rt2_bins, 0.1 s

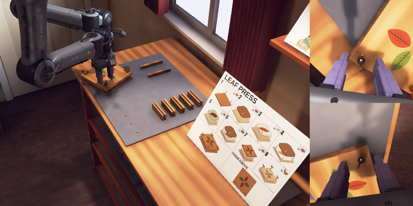R 255 -83 92, 0 0 -100, -95 -32 0, 45. L 319 96 79, 0 0 -100, -67 -74 0, 46. Base. Camera -77 -1310 1024, 32 69 -65, 91 -42 1

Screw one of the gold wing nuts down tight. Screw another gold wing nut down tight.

0 128 128 126 127 128 97 132 128 128 126 128 128 128 131 128 128 128
